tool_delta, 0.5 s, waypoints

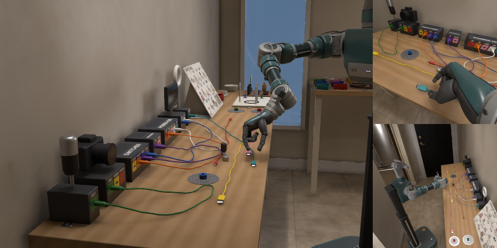R 227 400 1344, -9 86 -51, -99 0 17, 12, tips 15 28 125, 15 66 126, 6 43 74, -10 41 66, -21 39 60. Base. Camera 454, 0 23 97, 100 2 0

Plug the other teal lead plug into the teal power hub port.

R505499541501500499499t499500500i500501500m500500500l500500500 B500500500
